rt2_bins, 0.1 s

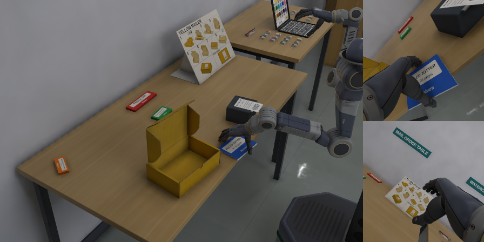R 429 -331 327, 67 22 -71, 68 22 70, 83, tips 15 -2 124, 21 96 126, 4 96 125, -12 97 122, -27 93 108. L 434 312 8, 3 0 -100, -99 15 -3, 96, tips 16 12 123, 22 -116 118, 4 -114 119, -13 -121 114, -30 -108 100. Base. Camera -72 1557 1040, 44 -70 -57, -84 -54 1

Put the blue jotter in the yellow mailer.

0 128 128 128 128 128 128 33 128 128 128 128 128 128 128 128 128 128 128 128 128 128 128 128 128 128 128 128 128 0 128 128 128 128 130 128 128 130 129 128 130 130 128 128 128 128 128 128
